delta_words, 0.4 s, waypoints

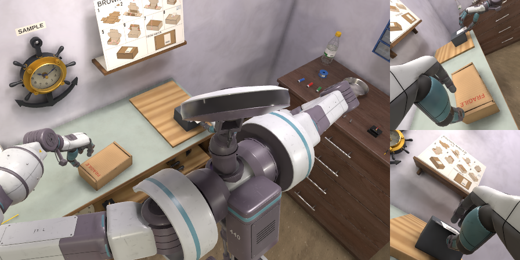R 167 1267 1221, -52 57 64, -37 -82 44, 30, tips 21 33 153, 29 83 155, 6 83 154. L -317 1217 909, 5 100 8, -59 10 -80, 25, tips 21 -27 153, 22 -89 154, 9 -55 93. Base. Camera 1367, 8 74 67, 99 -11 0

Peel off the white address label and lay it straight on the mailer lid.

R right 0 close 14t500507500i500491500m500492500 L right 0 open 1t500500500i500500500m500500500 B500500500
